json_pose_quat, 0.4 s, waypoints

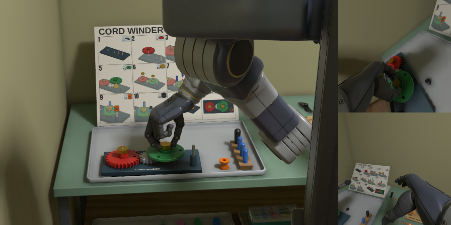R 567 -13 1089, 16 68 -72, 92 15 35, 96, tips 15 -12 123, 21 106 124, 4 106 125, -13 107 122, -28 104 102. L 471 353 867, 0 -1 -100, 25 -97 1, 23, tips 16 -29 124, 23 -67 125, 6 -66 125, -10 -40 65, -21 -39 59. Base. Camera -781 150 1499, 91 14 -40, 15 -99 -1
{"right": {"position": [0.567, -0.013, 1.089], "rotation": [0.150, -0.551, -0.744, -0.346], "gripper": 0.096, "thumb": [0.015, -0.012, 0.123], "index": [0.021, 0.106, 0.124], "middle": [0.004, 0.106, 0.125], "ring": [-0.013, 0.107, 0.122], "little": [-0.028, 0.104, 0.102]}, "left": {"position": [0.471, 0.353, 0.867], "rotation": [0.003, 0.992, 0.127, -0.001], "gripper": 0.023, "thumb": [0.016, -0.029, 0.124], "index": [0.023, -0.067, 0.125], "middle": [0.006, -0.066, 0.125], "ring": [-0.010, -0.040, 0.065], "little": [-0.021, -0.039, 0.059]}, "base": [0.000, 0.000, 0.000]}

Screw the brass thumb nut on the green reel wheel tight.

{"left": {"position": [0.470, 0.353, 0.867], "rotation": [0.002, 0.945, -0.326, -0.003], "gripper": 0.008, "thumb": [0.015, -0.036, 0.122], "index": [0.023, -0.063, 0.124], "middle": [0.007, -0.062, 0.124], "ring": [-0.010, -0.040, 0.061], "little": [-0.021, -0.040, 0.055]}, "base": [0.000, 0.000, 0.001]}
